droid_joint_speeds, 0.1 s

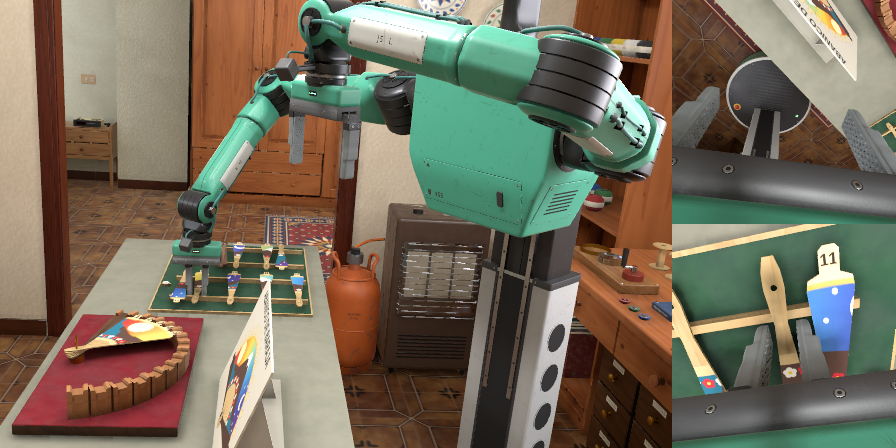R joints 53 87 -97 99 -100 47 -37, 362 -583 26, 0 1 -100, 80 -61 -1, 23. L joints 106 17 -86 99 107 -97 84, 499 -8 460, 0 0 -100, 0 -100 0, 110. Torso joints 753. Base. Camera 1213 806 672, -65 -70 -27, -74 66 7

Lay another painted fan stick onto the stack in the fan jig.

[-0.01, -0.01, -0.01, -0.01, 0.00, -0.02, 0.00, 1.00, 0.00, -0.01, 0.00, -0.01, 0.00, 0.00, 0.00, 0.00, 0.000, 0.000, 0.000, 0.00]
